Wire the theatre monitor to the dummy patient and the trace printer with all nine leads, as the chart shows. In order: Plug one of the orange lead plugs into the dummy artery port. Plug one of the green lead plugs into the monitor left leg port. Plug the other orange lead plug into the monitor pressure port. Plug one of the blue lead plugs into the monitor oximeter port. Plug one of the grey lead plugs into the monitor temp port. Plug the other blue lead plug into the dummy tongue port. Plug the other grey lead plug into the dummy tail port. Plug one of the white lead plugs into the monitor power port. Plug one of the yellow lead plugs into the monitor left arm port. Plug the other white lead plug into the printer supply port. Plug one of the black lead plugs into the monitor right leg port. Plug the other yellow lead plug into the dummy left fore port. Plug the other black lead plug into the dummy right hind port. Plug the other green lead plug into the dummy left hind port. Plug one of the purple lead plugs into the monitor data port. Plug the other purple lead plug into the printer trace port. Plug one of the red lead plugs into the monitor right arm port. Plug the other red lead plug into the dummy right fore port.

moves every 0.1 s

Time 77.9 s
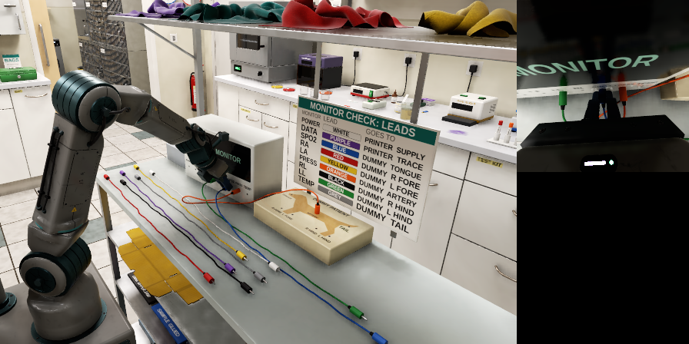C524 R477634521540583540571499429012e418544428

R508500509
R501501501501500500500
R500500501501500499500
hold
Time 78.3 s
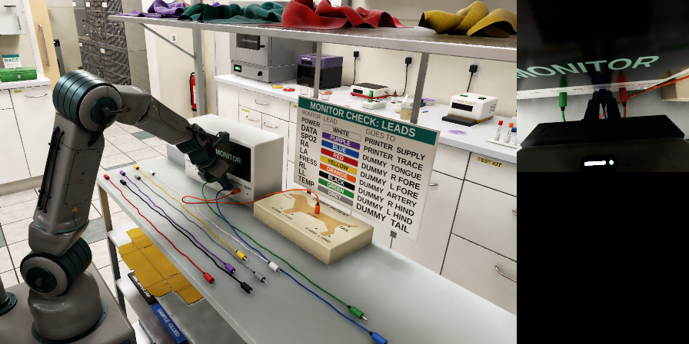C524 R477634521540582540571500429012e418544428

hold
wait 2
R501500502
R501500503501499500500
hold
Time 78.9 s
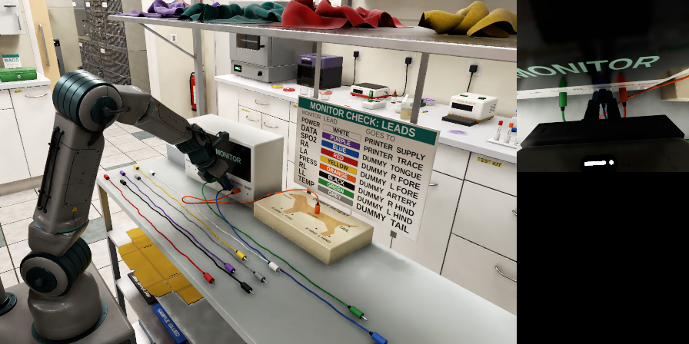C524 R477634521541582540571499429012e418544428

hold
R500500501
R499500500
R498500500
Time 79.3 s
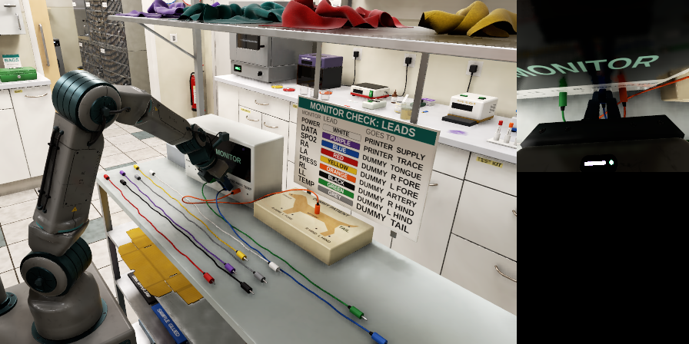C524 R477634521541582541571500430012e418544428

hold
R498500500500500500500
hold
hold
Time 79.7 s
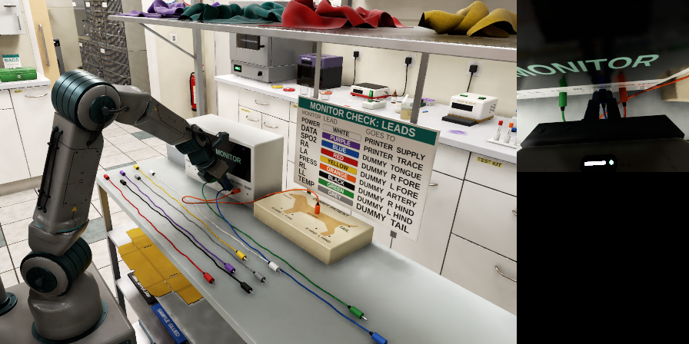C524 R477635521541582540571500429012e417544428

R499500500500500500510
hold
hold
hold
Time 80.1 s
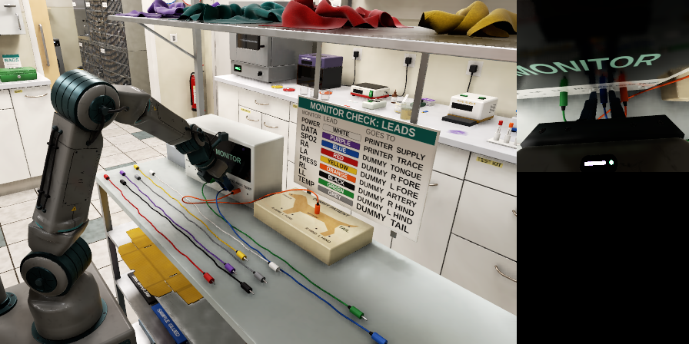C524 R477635521541582540571499429022e417544428

R496495499500497500500
R489486499500492500500
R482480502500487500497
R474482509500483501500
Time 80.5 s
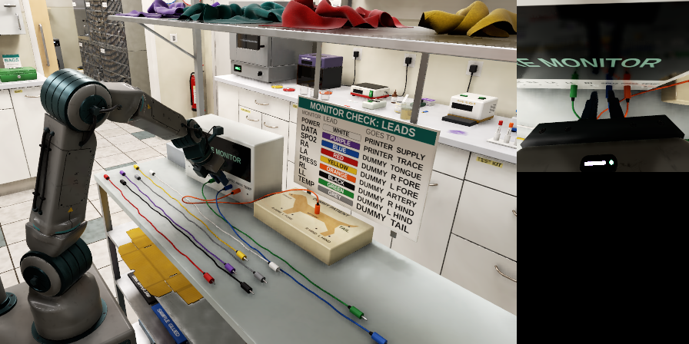C524 R472629521536582545579499439019e415543424

R467487516500480501500e514505482
R461492520500479501500e519506486
R455496523500479500500e520507493
R450499526500479500500e519507501
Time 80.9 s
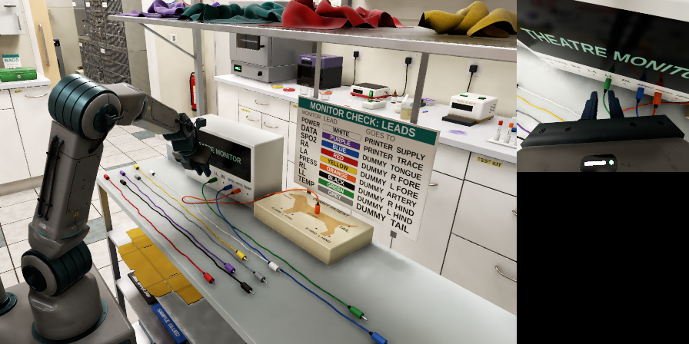C524 R455626530521582553593499464019e420545419

R447502527500479500500e518507507
R446504527500479501500
R445506528500479501500
R445506527500479501500
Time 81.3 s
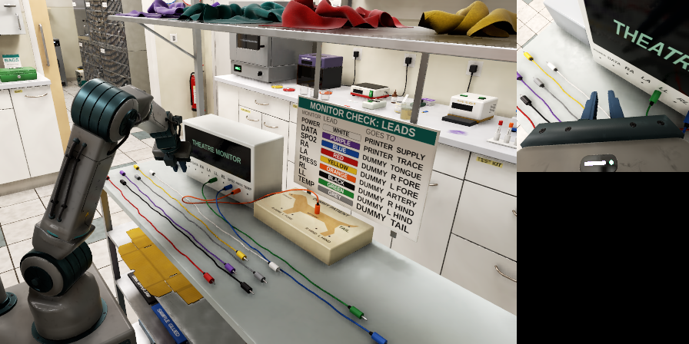C524 R434627541505582557600500492019e427548424

R446507526500479500500
R448507524500479500500
R451507523500479500500
R454507520500480501500
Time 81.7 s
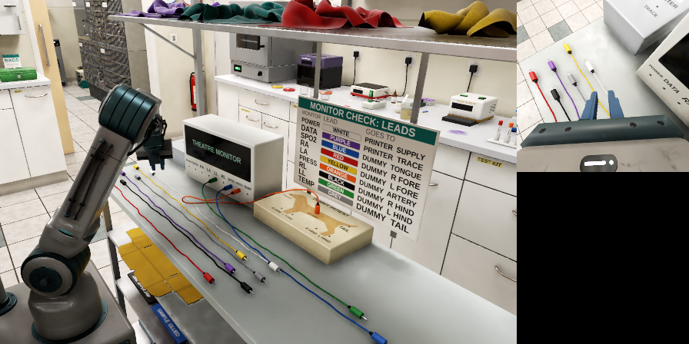C524 R413630550488582556598500521019e435552435

R459507518500480501500
R463507516500479501500
R468506514500479500500e527528529
R473507511500479500500e526530527
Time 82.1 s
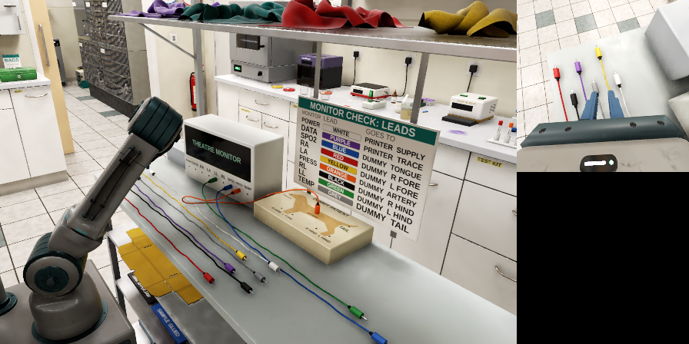C524 R398633557473582550588500548019e444561447

R479508508501481500500
R485511506501484501500
R490511504500489500500
R496506502500494500500
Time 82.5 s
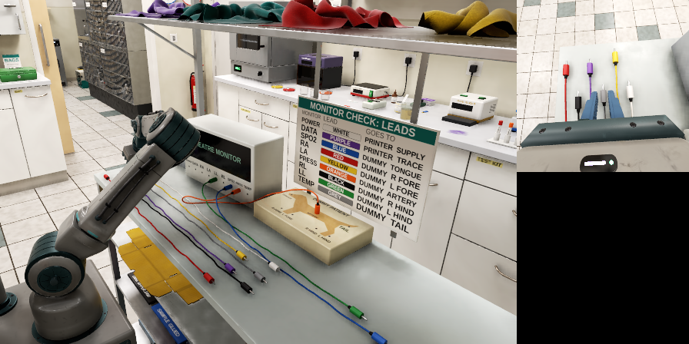C524 R393637559464582544577500564019e451571455

R499501501500498500500
hold
R500500500
hold
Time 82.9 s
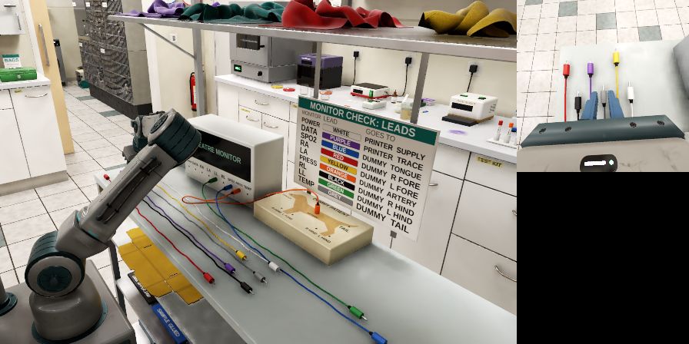C524 R393638559463582543576500565019e452572456

R500502500500501500500
R500505500
R500506500500501500500
R500506501500501500500
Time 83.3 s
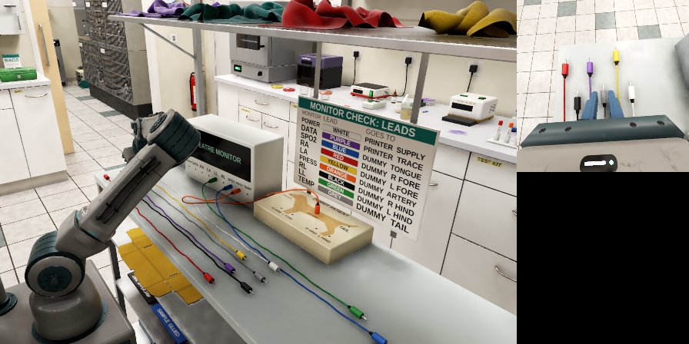C524 R393639559463582544577500564019e451572456

R501506501500502500500
R501506500
R500506500
R500506500
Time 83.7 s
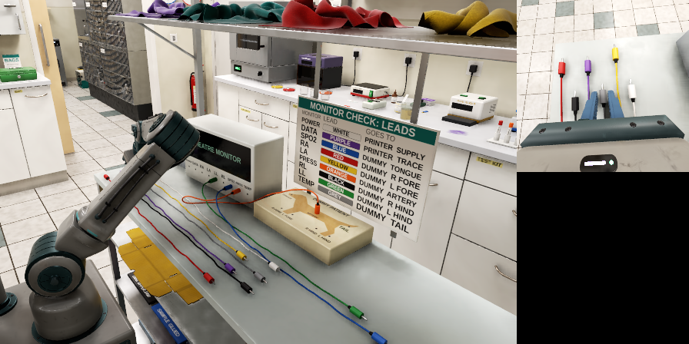C524 R393642560464582544578500563019e451572456

R500506500
R500506500
R500506500
R500506500
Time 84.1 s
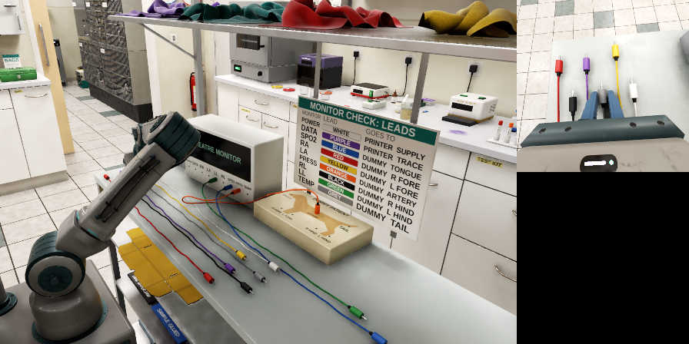C524 R393644560464582544578500563019e451572457

R500506499
R500500500
hold
hold
